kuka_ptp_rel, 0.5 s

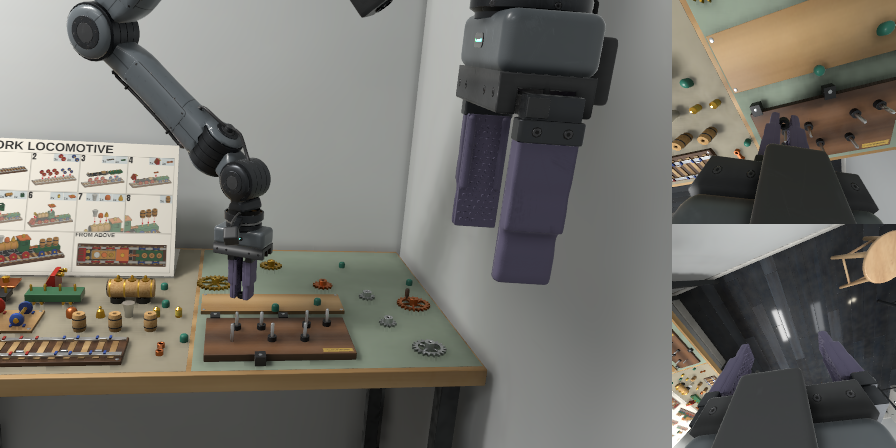R joints -6 107 -12 130 -65 2 129, 303 -437 414, 0 0 -100, 0 -100 0, 94. L joints -52 20 -7 110 -11 -55 102, 74 269 69, 0 0 -100, 95 -30 0, 14. Torso joints 767. Base. Camera 192 -791 514, 4 96 -28, 100 -2 7

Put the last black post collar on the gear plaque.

R: PTP_REL {A1 -0.22, A2 -0.12, A3 0.09, A4 -0.07, A5 0.03, A6 -0.16, A7 -0.05}
L: PTP_REL {A1 2.52, A2 8.07, A3 -11.08, A4 2.96, A5 5.63, A6 -2.75, A7 -11.90}
L: GRIP(0.0)
SET_torso({t1 1.0})
